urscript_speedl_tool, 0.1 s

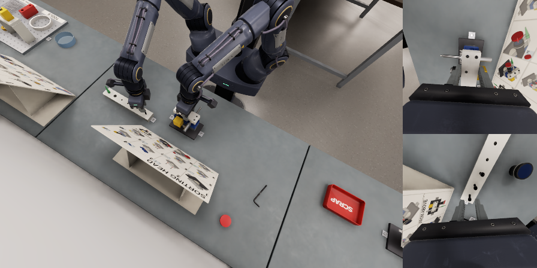R -193 708 418, 0 100 0, 1 0 100, 24. L 8 670 371, 0 100 0, -51 0 -86, 40. Base. Camera 1648, 8 92 39, 100 -9 0

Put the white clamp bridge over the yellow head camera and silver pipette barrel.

speedl(in_tool([0.000, 0.000, 0.000, 0.00, 0.00, 0.00]), a=5) # right
rq_move(199) # right
speedl(in_tool([0.009, 0.003, 0.020, -0.01, 0.09, -0.09]), a=5) # left
rq_move(255) # left
set_base([0.000, 0.000, 0.00])
